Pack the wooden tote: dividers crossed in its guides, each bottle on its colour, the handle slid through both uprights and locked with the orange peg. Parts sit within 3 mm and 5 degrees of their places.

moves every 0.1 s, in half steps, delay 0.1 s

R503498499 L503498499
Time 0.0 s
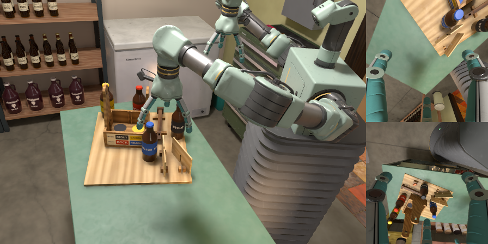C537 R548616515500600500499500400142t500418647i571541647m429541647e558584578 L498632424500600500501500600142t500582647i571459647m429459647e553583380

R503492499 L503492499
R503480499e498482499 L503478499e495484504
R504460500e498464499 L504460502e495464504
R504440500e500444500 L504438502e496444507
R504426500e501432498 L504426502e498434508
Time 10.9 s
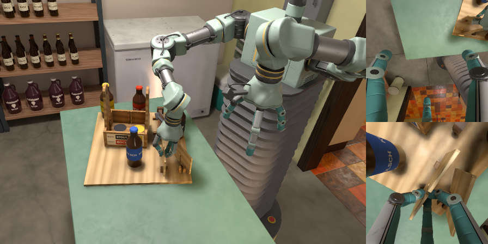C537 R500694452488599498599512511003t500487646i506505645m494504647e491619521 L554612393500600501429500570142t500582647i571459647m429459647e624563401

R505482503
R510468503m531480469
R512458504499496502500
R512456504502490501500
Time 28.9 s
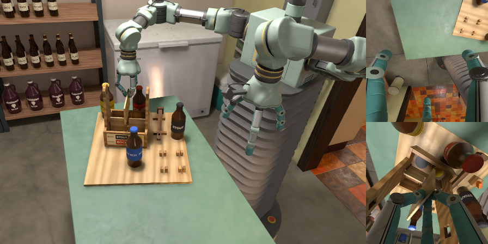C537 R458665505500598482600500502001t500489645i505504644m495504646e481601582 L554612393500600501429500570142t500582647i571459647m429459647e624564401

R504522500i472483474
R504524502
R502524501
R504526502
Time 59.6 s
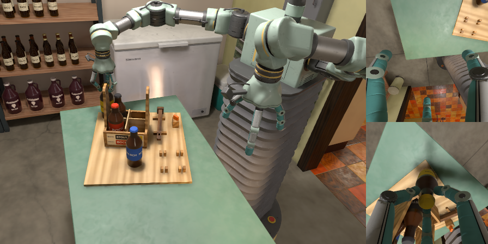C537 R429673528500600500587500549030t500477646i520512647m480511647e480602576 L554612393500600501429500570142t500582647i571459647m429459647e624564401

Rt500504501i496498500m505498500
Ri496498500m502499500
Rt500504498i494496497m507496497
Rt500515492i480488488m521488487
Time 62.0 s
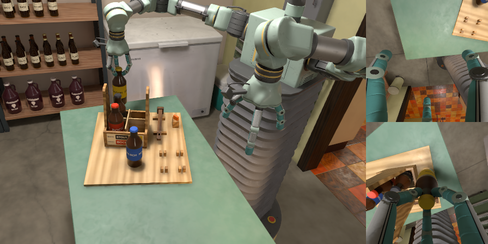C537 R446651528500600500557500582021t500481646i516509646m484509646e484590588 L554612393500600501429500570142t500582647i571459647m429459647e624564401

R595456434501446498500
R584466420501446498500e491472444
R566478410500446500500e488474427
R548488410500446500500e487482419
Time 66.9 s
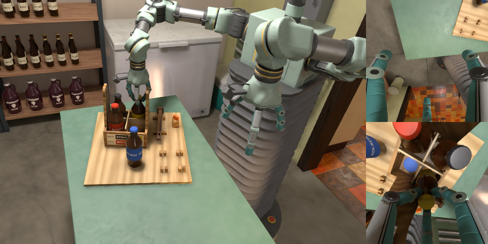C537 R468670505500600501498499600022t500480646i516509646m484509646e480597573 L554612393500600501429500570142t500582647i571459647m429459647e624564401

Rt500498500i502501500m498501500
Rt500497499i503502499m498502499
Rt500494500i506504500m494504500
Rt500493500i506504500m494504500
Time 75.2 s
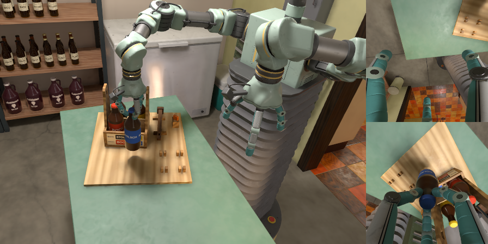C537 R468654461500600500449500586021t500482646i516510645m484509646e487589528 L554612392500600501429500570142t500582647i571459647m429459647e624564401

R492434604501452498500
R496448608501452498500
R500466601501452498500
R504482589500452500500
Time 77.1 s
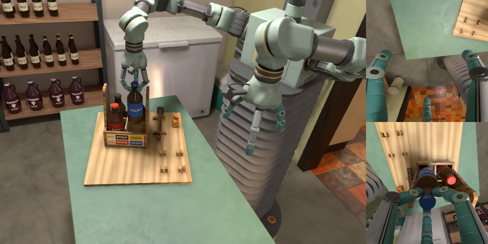C537 R467644486500600500413500549021t500482645i516510645m484509646e483579556 L554612393500600501429500570142t500582647i571459647m429459647e624564401

R510542498t500526484i469480475m533480473
R507554499
R506564501
R504572500500500500500
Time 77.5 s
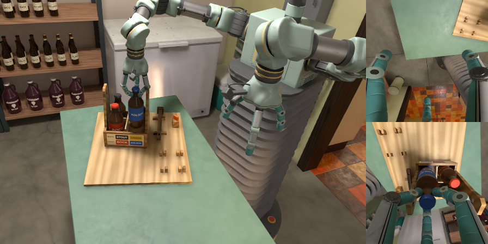C537 R468651486499600502412499548021t500482646i516510645m484509646e482582554 L554612393500600501429500570142t500582647i571459647m429459647e624564401

R504574502
R504570502
R504562502
R504548502
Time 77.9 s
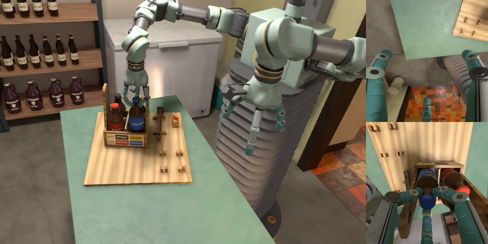C537 R468662486499600502412499548021t500482646i516510645m484509646e481589554 L554612393500600501429500570142t500582647i571459647m429459647e624564401

R504534502
hold
R504506502
hold
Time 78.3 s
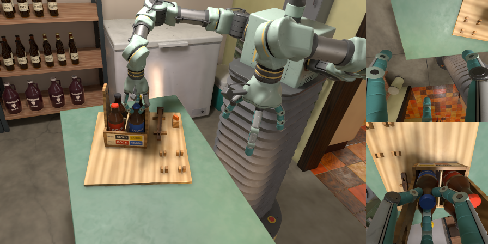C537 R468669486499600502412499548021t500482646i516510645m484509646e480593553 L554612393500600501429500570142t500582647i571459647m429459647e624564401

hold
hold
hold
R502496501
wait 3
R504498502t500520489i475484483m527484482
Rt500507497i491494495m510494495
Rt500499500i501500500m499500500
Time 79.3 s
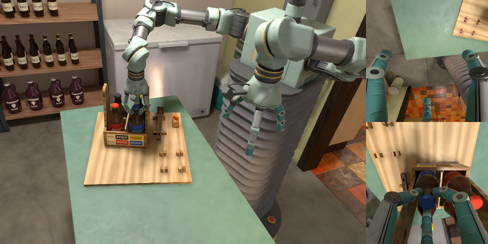C537 R468670486499600502412499548021t500482646i516510645m484510646e480594553 L554612393500600501429500570142t500582647i571459647m429459647e624564401

R504496502t500498500i502501500m498501500
Rt500497500i502501500m498501500
Rt500496500i503502500m497502500
Rt500493500i506503500m494504500
hold
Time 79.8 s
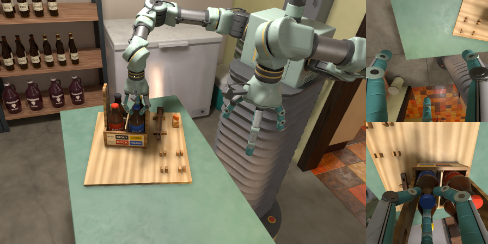C537 R468670486499600502412499548029t500478646i519512646m481511646e480594553 L554612393500600501429500570142t500582647i571459647m429459647e624564401

Rm496502500
Rt500498500
Ri501500501
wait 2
R501480503t500501500i497499499m503498499
R501462503t500500501i499500500m500499500
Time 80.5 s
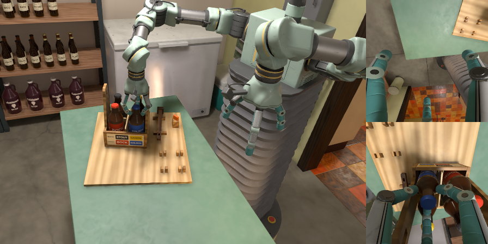C537 R468670486499600502412499548041t500472646i525514647m475514647e480594553 L554612393500600501429500570142t500582647i571459647m429459647e624564401

R499438502
R501420503m499501500
R502398505
R504382509
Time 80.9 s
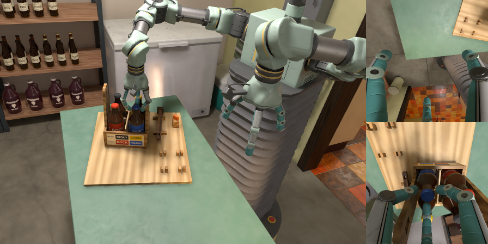C537 R468663486499600502412499548040t500472647i524514647m476513646e481590554 L554612393500600501429500570142t500582647i571459647m429459647e624564401

R510382521
R518398534
R529426562501500503500
R540454588
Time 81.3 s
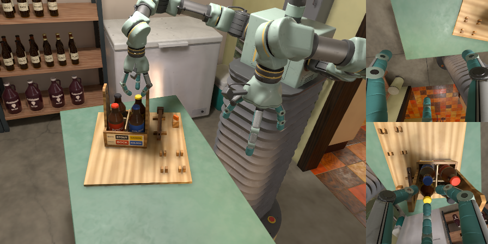C537 R469646488499600501412499548040t500472647i524514647m476514646e482580557 L554612393500600501429500570142t500582647i571459647m429459647e624564401

R552486612500500504500
R560512628500500504500
R565542632499500506500
R564562629499500506500
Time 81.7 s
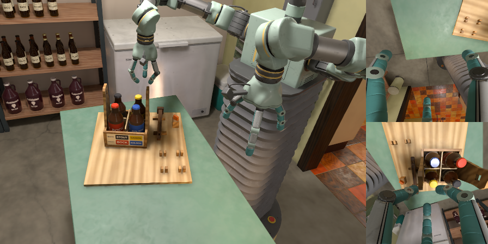C537 R475642502497600501412497548040t500472647i524514647m476514646e483578572 L554612393500600501429500570142t500582647i571459647m429459647e624564401

R562586620499500506500
R557602608499500506500
R551616594499500506500
R546626582499498506500
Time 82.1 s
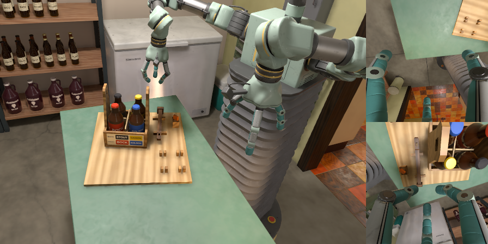C537 R484653521493600501412494548040t500472647i524514647m476514646e485586591 L554612393500600501429500570142t500582647i571459647m429459647e623564401

R539634569499498506500
R532638559499498506500
R525634547499500506500
R518622536499500506500
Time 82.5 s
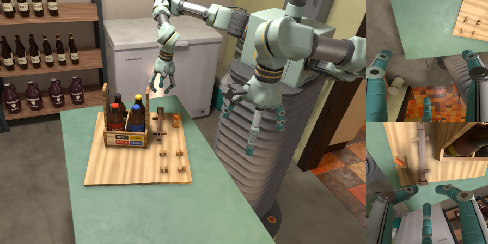C537 R490673532490599500412491547040t500472647i524514647m476514646e487596600 L554612393500600501429500570142t500582647i571459647m429459647e623564401

R511600522
R504576513500500504500e493528483
R504546506
hold
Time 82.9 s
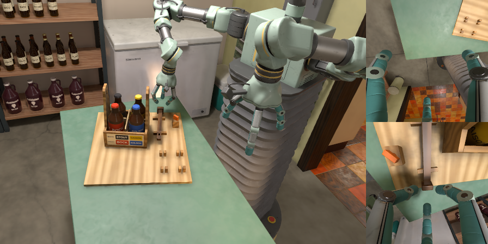C537 R492691537487599500413489547040t500472647i524514647m476514646e487604600 L554612393500600501429500570142t500582647i571459647m429459647e623564401

hold
R502500501
hold
hold
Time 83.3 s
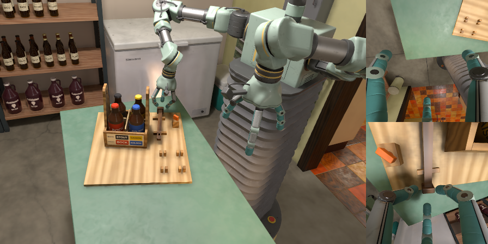C537 R492694537486599500413488547040t500472647i524514647m476514646e487605599 L554612393500600501429500570142t500582647i571459647m429459647e623564401

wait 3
R501498498
hold
hold
R503496499
hold
hold
R502510501
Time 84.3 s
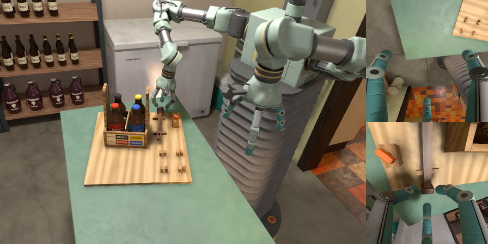C537 R491694537486599500413488547040t500472647i524514647m476514646e487605599 L554612393500600501429500570142t500582647i571459647m429459647e623564401

R499524502
R497540501
R496548500499498502500
R496546500
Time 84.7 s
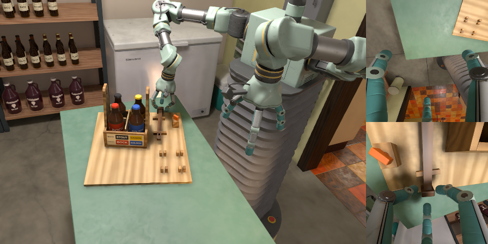C537 R491698537486599500413488547040t500472647i524514647m476514646e487606598 L554612393500600501429500570142t500582647i571459647m429459647e623564401

R497538501
R499524502
hold
hold
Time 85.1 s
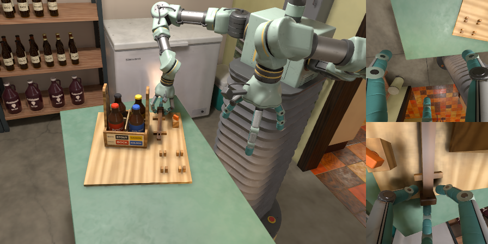C537 R490704537486599500412488547040t500472647i524514647m476514646e486609596 L554612393500600501429500570142t500582647i571459647m429459647e623564401

hold
hold
Rt500506500i495497500m503498501
R502496501
Rt500506500m504498501
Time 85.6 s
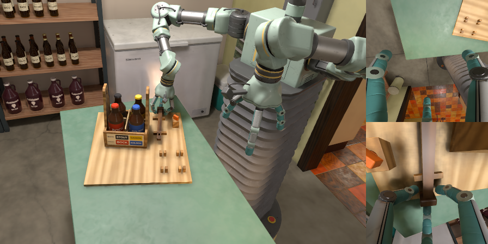C537 R490704537486599500412488547037t500474647i523513647m476514647e486609596 L554612393500600501429500570142t500582647i571459647m429459647e623564401

Rt500506500i495497500m505497500
Rt500506500i495497500m505497500
Rt500506500i495497500m506497500
Rt500506500i495497500m505497500
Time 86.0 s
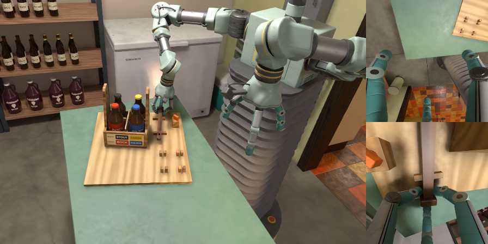C537 R490704537486599500412488547024t500482647i517510647m482511647e486609596 L554612393500600501429500570142t500582647i571459647m429459647e623564401

Rt500502499i498498499m503498499
Rt500512494i484491491m515490491
Rt500523486i472483479m528483479
Rt500526484i469482476m531482476
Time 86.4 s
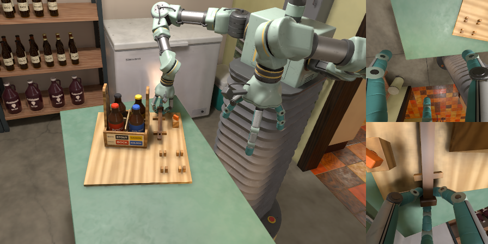C537 R490704537486599500412488547019t500484647i515509647m484509647e486609596 L554612393500600501429500570142t500582647i571459647m429459647e623564401

Rt500521488i475485483m525486483
hold
R503496499t500520489
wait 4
R502494501
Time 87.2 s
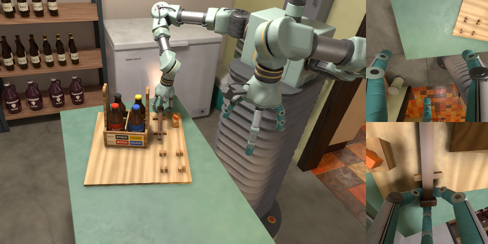C537 R490704537486599500412488547018t500485646i515509646m485509646e486609596 L554612393500600501429500570142t500582647i571459647m429459647e623564401

R502492501
R502486501
R502478501
R505472498500506500500
R514468494499516497500
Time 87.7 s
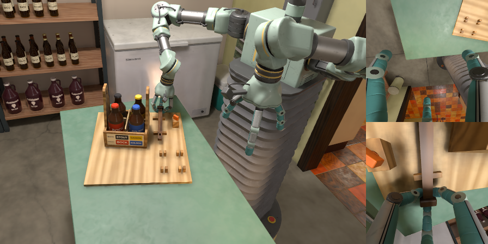C537 R490703537486599500412488547018t500485646i515509646m485509646e486609597 L554612393500600501429500570142t500582647i571459647m429459647e623564401

R531460482499528497500
R553446467497540496500
R575432451499550497500
R591418437497558496500t500523487i472484480m527483481
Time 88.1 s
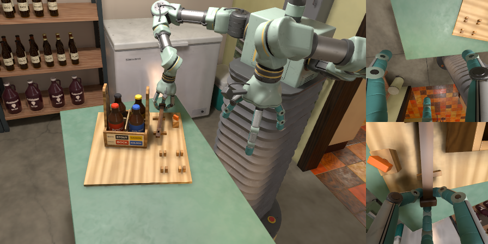C537 R493698535487599501418489556018t500485646i515509646m485509646e486607595 L554612393500600501429500570142t500582647i571459647m429459647e623564401

R597412429500562496500t500525484i469482476m530482477e470478388
R598406422500564496500t500528482i467481473m533480474e473474374
R596404419502568496500e477474360
R591400414501572498500
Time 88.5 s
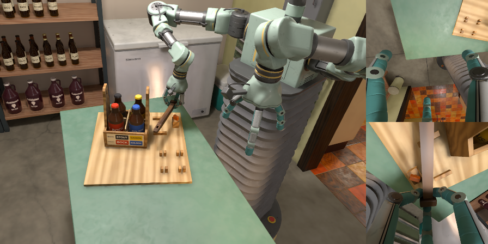C537 R506685524490599504439491579017t500485646i515509646m485509646e481605581 L554612393500600501429500570142t500582647i571459647m429459647e623564401

R587402410501576498500
R583404408501580498500
R582410410503582499500
R581418416503584499500
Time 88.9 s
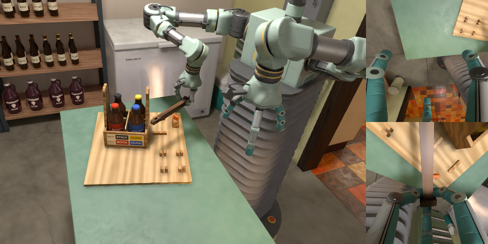C537 R519671511493599507473491596017t500485646i515509646m485509646e479601560 L554612393500600501429500570142t500582647i571459647m429459647e623564401

R577432429504584502500
R568446447504584502500
R551460466505580503500
R532470481505570503500
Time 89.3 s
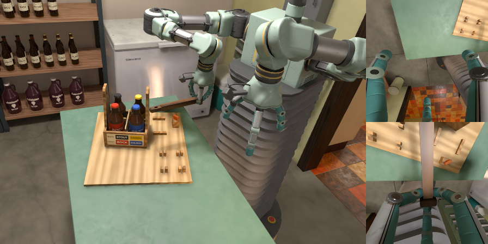C537 R531660499497599512516489598017t500485646i515509646m485509646e482600540 L554612393500600501429500570142t500582647i571459647m429459647e623564401

R516480490504552502500
R508488497502532501500
R502494501
R501496503
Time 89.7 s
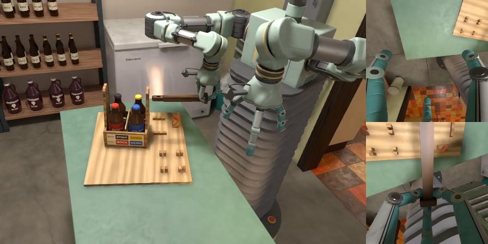C537 R535656496500599514546487588017t500485646i515509646m485509646e484601535 L554612393500600501429500570142t500582647i571459647m429459647e624564401

hold
hold
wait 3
R502498505
hold
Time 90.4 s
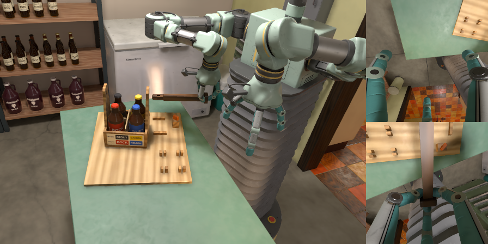C537 R535656496500599515548487587017t500485646i515509646m485509646e484601535 L554612393500600501429500570142t500582647i571459647m429459647e624564401

hold
hold
R501498503
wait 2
R496498503497502505500
R492500503494502508500
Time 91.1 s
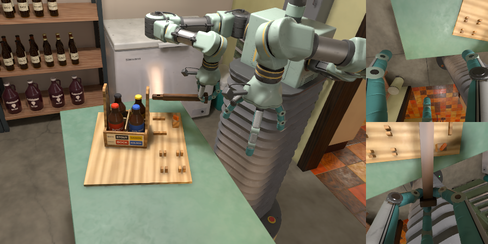C537 R535656496500599514548487587017t500485646i515509646m485509646e484601535 L554612393500600501429500570142t500582647i571459647m429459647e624564401

R487500503491504509500
R483500503492502507500
R479498502495502506500
R474498502
